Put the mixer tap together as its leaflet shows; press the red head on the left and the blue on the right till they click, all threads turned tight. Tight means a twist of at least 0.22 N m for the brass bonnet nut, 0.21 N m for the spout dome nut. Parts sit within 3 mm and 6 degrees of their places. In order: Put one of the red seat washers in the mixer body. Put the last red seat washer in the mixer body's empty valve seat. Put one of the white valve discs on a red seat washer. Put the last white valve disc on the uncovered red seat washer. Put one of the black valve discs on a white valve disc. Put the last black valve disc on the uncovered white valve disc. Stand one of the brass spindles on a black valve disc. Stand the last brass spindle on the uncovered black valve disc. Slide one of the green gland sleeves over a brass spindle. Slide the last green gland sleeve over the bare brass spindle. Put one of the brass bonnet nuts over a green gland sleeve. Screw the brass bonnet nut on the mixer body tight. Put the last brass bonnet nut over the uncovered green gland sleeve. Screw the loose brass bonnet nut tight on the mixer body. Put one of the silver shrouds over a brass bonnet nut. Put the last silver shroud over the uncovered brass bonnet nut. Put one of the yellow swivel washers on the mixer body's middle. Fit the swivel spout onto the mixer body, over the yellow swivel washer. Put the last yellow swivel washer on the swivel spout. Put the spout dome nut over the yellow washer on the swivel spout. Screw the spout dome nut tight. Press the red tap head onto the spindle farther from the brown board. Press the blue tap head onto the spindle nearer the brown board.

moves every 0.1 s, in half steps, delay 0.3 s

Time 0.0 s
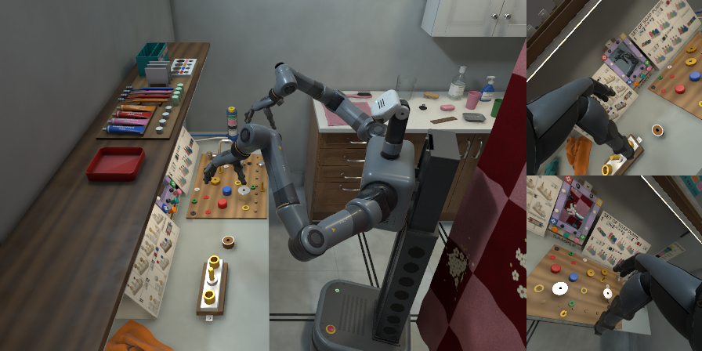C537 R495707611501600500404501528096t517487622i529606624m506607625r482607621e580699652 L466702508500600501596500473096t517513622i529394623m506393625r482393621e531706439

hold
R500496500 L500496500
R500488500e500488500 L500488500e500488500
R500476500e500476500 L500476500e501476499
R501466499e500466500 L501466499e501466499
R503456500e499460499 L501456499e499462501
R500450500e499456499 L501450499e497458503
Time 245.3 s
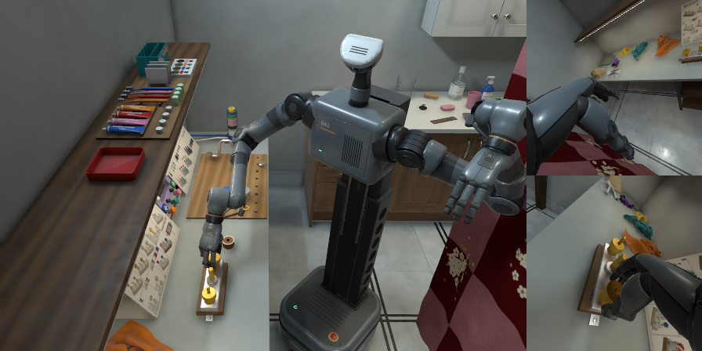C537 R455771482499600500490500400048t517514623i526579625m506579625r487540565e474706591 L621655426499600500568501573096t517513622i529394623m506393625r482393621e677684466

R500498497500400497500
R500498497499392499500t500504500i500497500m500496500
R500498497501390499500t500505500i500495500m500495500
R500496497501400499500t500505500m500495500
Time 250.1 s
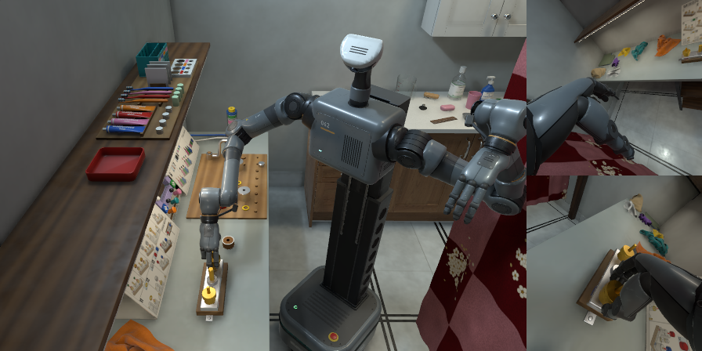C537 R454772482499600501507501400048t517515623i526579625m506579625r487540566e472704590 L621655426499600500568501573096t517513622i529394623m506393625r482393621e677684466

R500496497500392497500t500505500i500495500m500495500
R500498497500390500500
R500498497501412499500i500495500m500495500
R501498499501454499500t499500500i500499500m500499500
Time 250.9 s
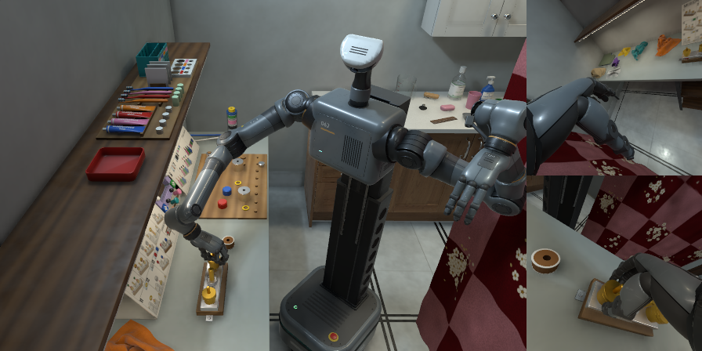C537 R454771482500600499598500482041t517517624i526575625m506574625r487540566e468698556 L621655425499600500568501573096t517513622i529394623m506393625r482393621e677684466

R501498501500600500500t502519497i499491499m500491498r500500497
R501498501500610500500e500504615
R501500501499608499500r500500497
R501500501499602499500t503518496e516510588
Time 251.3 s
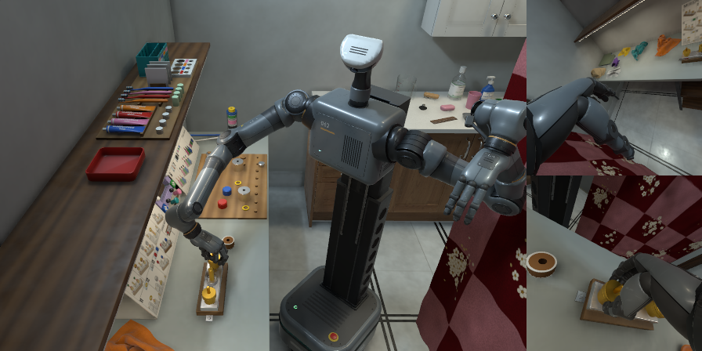C537 R454771482499600500589501454038t516519623i526573624m506573624r487541563e467700569 L620655425499600500568500573096t517513622i529394623m506393625r482393621e677684466

R504500501499598499500m500490497r500501497e541546571
R503500500500598500500e559568555
R503498500499598501500
R503498500499602501500r500501498
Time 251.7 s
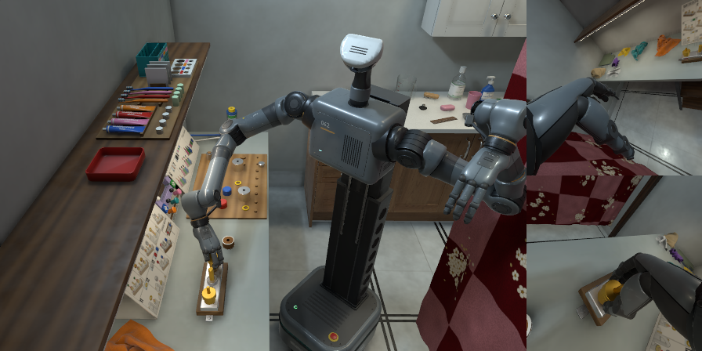C537 R454771482500600501531501405037t516520624i526574625m506574625r487541560e471704588 L621655425499600500568500573096t517513622i529394623m506393625r482393621e677684466

R501498499500608500500
R501498499500612500500
R501498499501614501500
R500498500501614501500
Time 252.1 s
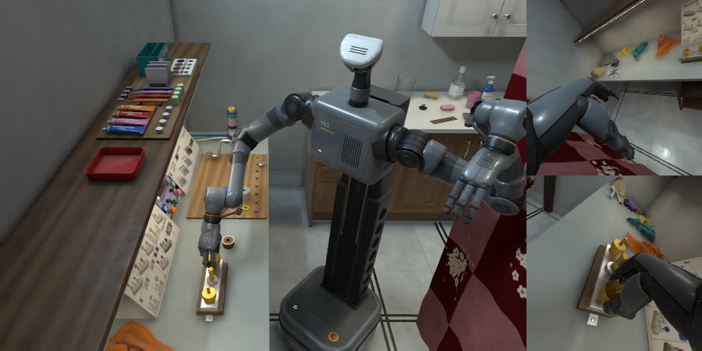C537 R454771482501600500459501409037t516520623i526574625m506574625r487542557e486720591 L620655425499600500568500573096t517513622i529394623m506393625r482393621e677684466

R499498499501612501500
R499498499501612501500
R501498499503608500500e528504391
R501498499503570500500
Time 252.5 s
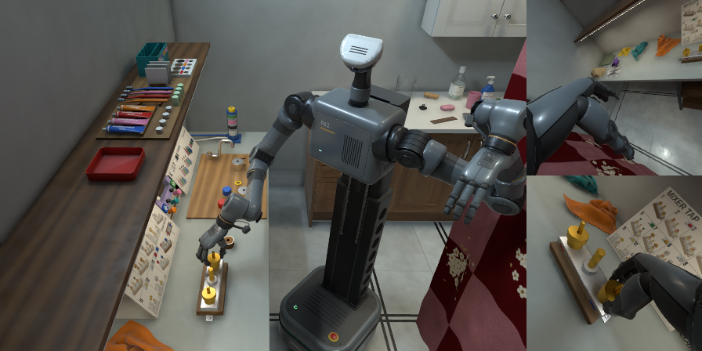C537 R454772482501600499408501460037t517520623i526574625m506574625r486542556e498730580 L621655425499600500568501573096t517513622i529394623m506393625r482393621e677684466

R501498499503526500500
hold
hold
hold
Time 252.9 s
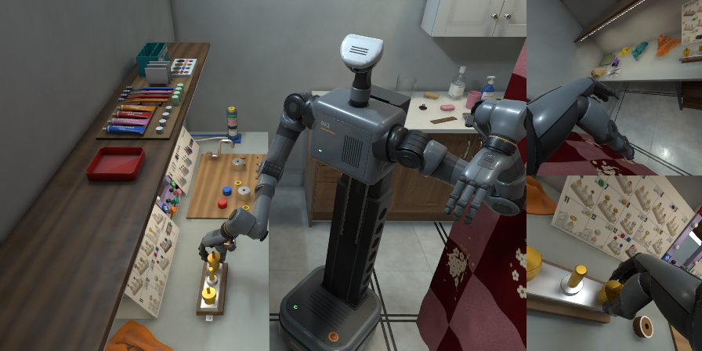C537 R454772481500600499404500529037t516519623i526573625m506573624r486542556e505733561 L621655425499600500568501573096t517513622i529394623m506393625r482393621e677684466

hold
R501496499
hold
R501496499500502500500
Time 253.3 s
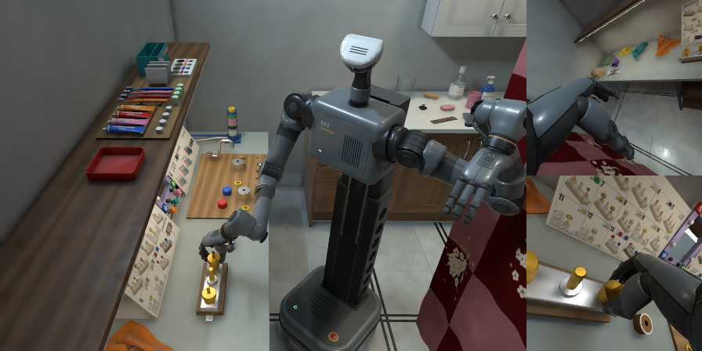C537 R454772482500600500405500530037t517519623i526573625m506573624r486542556e505732560 L620655425499600500568501573096t517513622i529394623m506393625r482393621e677684466

hold
R501496499500500500500
hold
Rt502510498i500495499m500495499
R501496499500504500500t500501500i500499500m500499500
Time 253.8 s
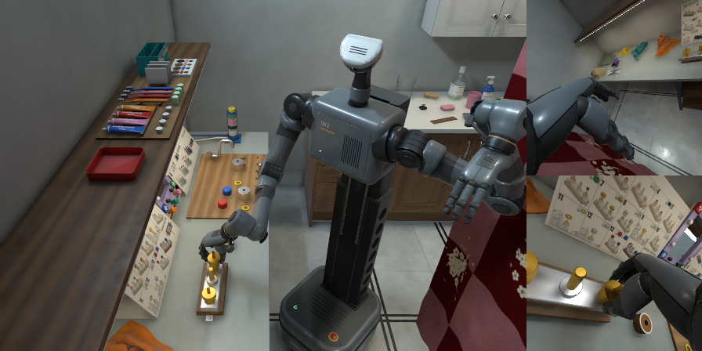C537 R454771481500600500405500531037t517519623i526573625m506574624r486542556e505732559 L620655425499600500568501573096t517513622i529394623m506393625r482393621e677684466

Rt500499500i500501500m500501500
R501496499500500500500t500498500i500501500m500501500
R501498499500476500500t500498500i500502500m500501500
R501500501500434500500t500497500i500502500m500502499e474500570
R501502504500404500500t500496500i500504500m500503499
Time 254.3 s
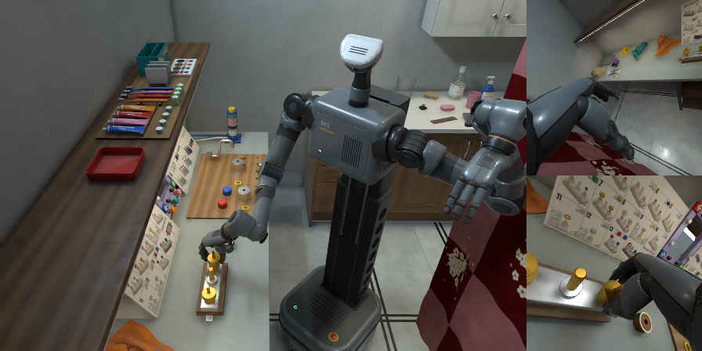C537 R454771481500600500405500532041t516518624i526575625m506576625r486542556e505732559 L620655425499600500568501573096t517513622i529394623m506393625r482393621e677684466

R500500506500392500500
R500500503500390500500m500501500r500499502e449466600
R501500501500390500500t501500500r500499505
R501502501499390499500r500498508
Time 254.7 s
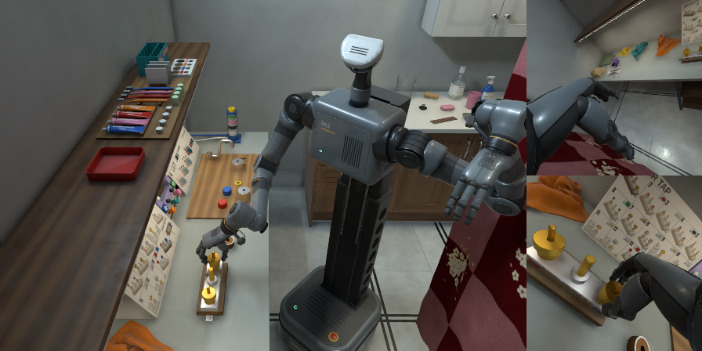C537 R454771481500600501404500471048t516514624i526579625m506579624r486542556e498731576 L621655426499600500568501573096t517513622i529394623m506393625r482393621e677684466

R500500503499390499500t500501500
R497498503497392500500r500499505
R497500503499398499500
R497500503499404499500r500500502
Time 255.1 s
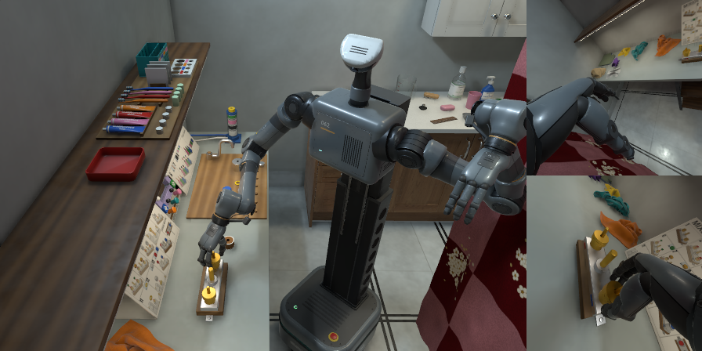C537 R455771482500600501456501410049t517514624i527579625m506579624r487540564e484719591 L621655425499600500568501573096t517513622i529394623m506393625r482393621e677684466

R496500501500406500500
R496498501500406500500
R497496500500400497500
R499498499500394497500t500502500i500498500m500499500
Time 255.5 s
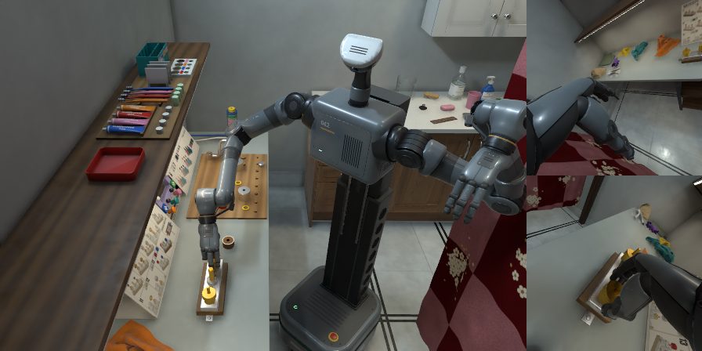C537 R454772482499600501527501404048t517515624i527579625m506579624r487540567e470703587 L620655426499600500568501573096t517513622i529394623m506393625r482393621e677684466

R500498497500390497500t500505500i500495500m500495500
R500498497501392499500i499494500
R500498497501424499500t500504500i499494499m500495500
R501498499501464499500t500499500i500495499m500499500
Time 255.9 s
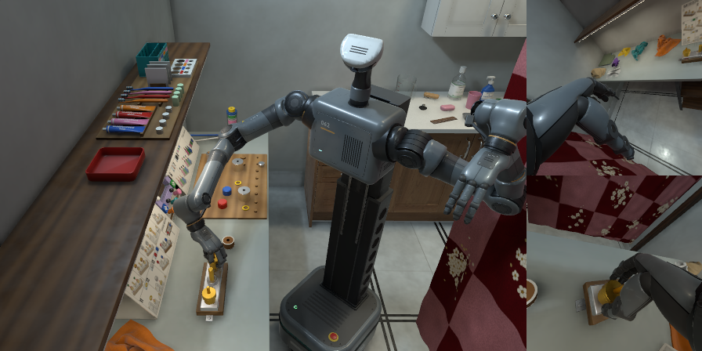C537 R454771482500600499586500449045t517516624i526578625m506578624r487540567e468700568 L620655426499600500568501573096t517513622i529394623m506393625r482393621e677684466

R501498501501486501500t500506499i500497499m500498499r500500499
R500498503t500514498i500495499m500496499r500500497
R500500503500532500500t501521496i499492499m500493498
R501500501501580499500t501519496r500500497
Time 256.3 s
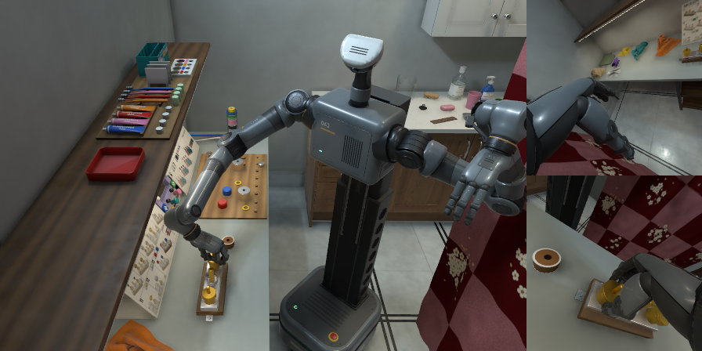C537 R454771482500600500599500483041t517516624i526574625m506574624r487540567e469699556 L621655425499600500568501573096t517513622i529394623m506393625r482393621e677684466

R501500501500604500500t502519496i499490498m500492498r500500497
R503500503500610500500r500500497e501506613
R503500503500606500500m500491498r500500497
R501500501499598499500r500500497e519512582
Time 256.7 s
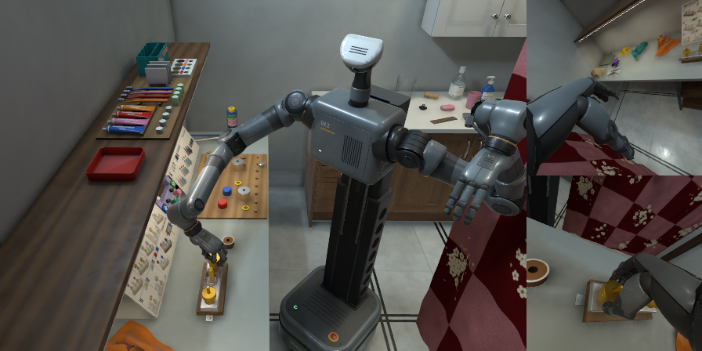C537 R454771482499600501580501440038t516519623i526573625m506574624r487540563e468701570 L620655425499600500568500573096t517513622i529394623m506393625r482393621e677684466

R503500500497594500500
R503500500499592501500r500501498
R503498500500594500500e552560530
R503498500500602500500
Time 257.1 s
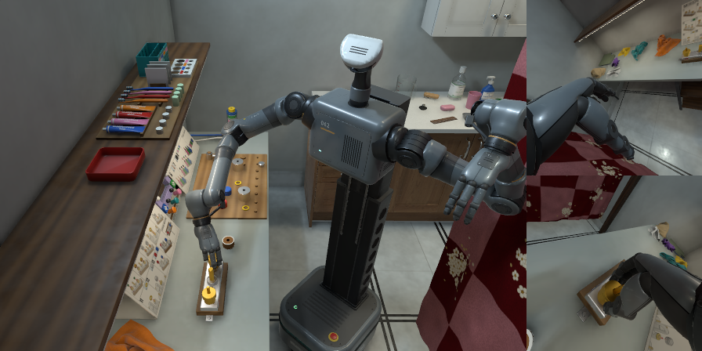C537 R454771482500600501518501402038t515519623i526573624m506574624r487540559e471703588 L620655425499600500568500573096t517513622i529394623m506393625r482393621e677684466

R501498499499608501500t504519496r500501499
R501498499499612501500
R501498499501614501500
R501498499501612501500t504519496r500501499
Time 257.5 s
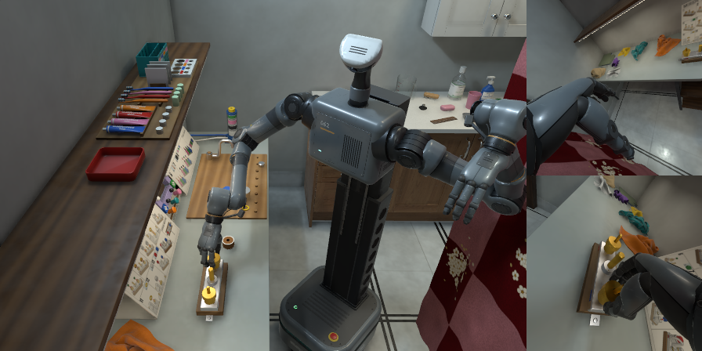C537 R454771482501600500448501415038t515519623i526573624m506574624r487541558e484718591 L620655425499600500568500573096t517513622i529394623m506393625r482393621e677684466

R500498497501612501500e551538403
R500498497503612500500
R500498497503604500500
R503498497503566500500
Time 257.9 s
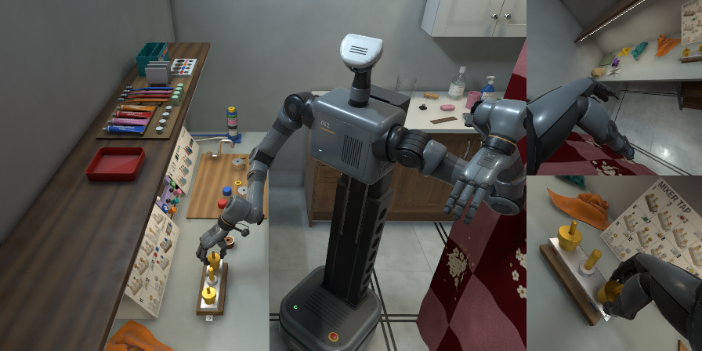C537 R454771482501600499404500471038t516519623i526573624m506574624r486542557e496729580 L620655425499600500568501573096t517513622i529394623m506393625r482393621e677684466

hold
R501498499500504500500
hold
hold
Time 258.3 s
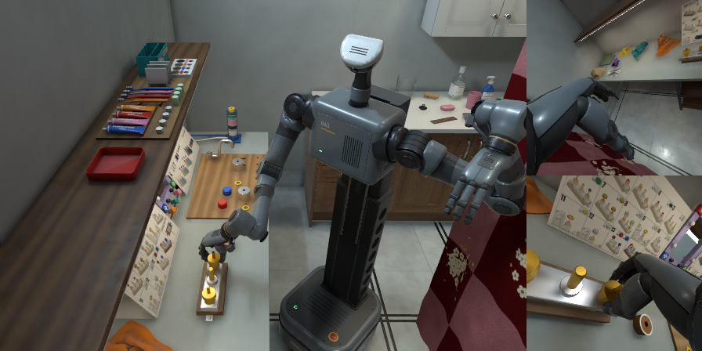C537 R454771482500600500405500530038t516519623i526573624m506574624r486543556e504732560 L620655425499600500568501573096t517513622i529394623m506393625r482393621e677684466

R503498497503502500500t503514498i499493499m500493498
R500498497501506499500t501505500i500498500m500498500
R500498497500502500500t500499500i500501500m500501500
R501498499500490500500t500499500i500501500m500501500
